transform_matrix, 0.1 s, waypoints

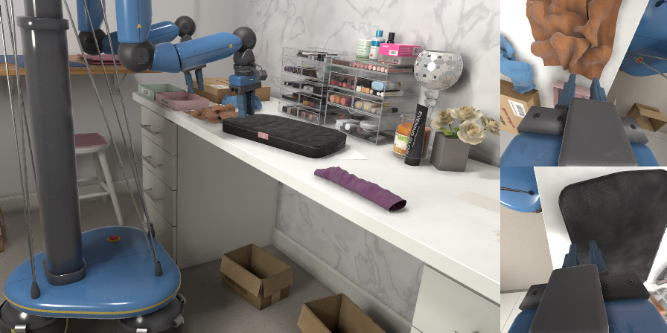R 418 -238 830, 12 2 -99, 96 26 12, 24. L 403 108 850, 21 0 -98, -98 -1 -21, 30. Base. Camera -310 -1421 1126, 51 80 -32, 85 -52 6
right matrix: -0.257 0.959 0.116 0.418 0.966 0.257 0.022 -0.238 -0.008 0.118 -0.993 0.830; gripper: 0.024
left matrix: 0.008 -0.979 0.206 0.403 -1.000 -0.009 -0.003 0.108 0.004 -0.206 -0.979 0.850; gripper: 0.030
base: 0.000 0.000 0.000

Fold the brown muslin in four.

right matrix: -0.249 0.963 0.102 0.408 0.968 0.248 0.027 -0.178 0.001 0.106 -0.994 0.830
left matrix: 0.008 -0.986 0.168 0.398 -1.000 -0.009 -0.002 0.113 0.004 -0.168 -0.986 0.845
base: 0.000 -0.001 0.000
